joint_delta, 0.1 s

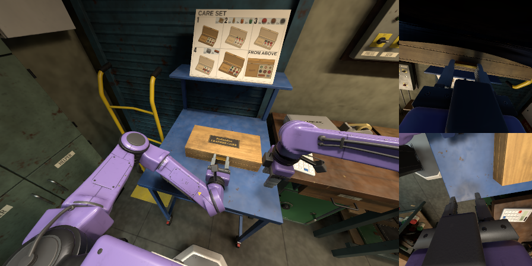R joints 145 36 43 119 -32 -78 -12, 421 -151 968, 0 0 -100, 100 1 0, 44. L joints 84 20 60 117 -146 -123 -20, 514 26 886, 99 2 -12, -2 100 0, 50. Torso joints 692. Base. Camera 128 23 1412, 70 20 -69, 27 -96 0

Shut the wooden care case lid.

R501500500500501499500500 L501500501504507499497518
